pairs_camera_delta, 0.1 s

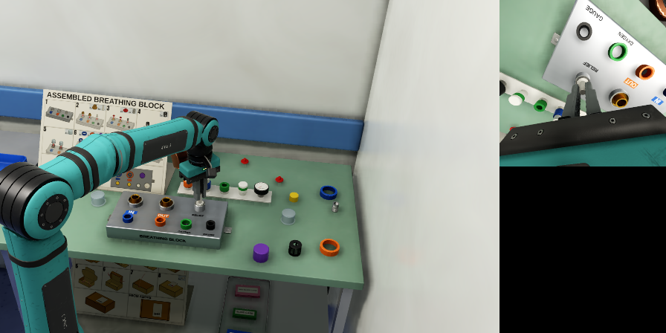R -147 82 1523, -6 82 57, -77 33 -55, 11. Base. Camera 1845, 5 -82 -57

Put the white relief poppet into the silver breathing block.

position x=-1 y=+10 z=+7 grip=-2 | base forward=+0 left=+0 turn_left=+0.0
